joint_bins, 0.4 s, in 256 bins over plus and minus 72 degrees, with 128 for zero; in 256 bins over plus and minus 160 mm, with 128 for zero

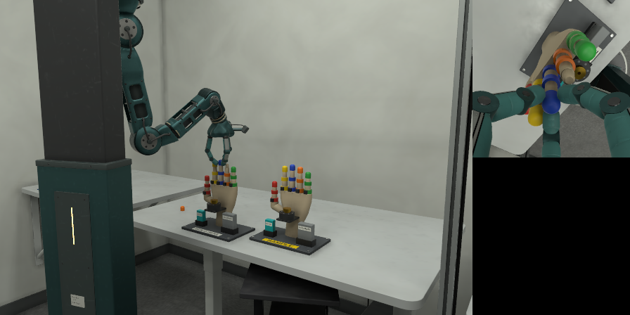R joints 43 4 125 19 -93 157, 356 -209 251, 0 0 -100, -98 22 0, 17, tips 0 -16 151, 14 8 151, -15 9 151. Torso joints 790. Base. Camera -947 -744 459, 93 34 -14, 34 -94 0

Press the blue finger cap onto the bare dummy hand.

128 131 132 128 122 130 34 128 125 128 130 130 128 126 130 128 128 128 128 128
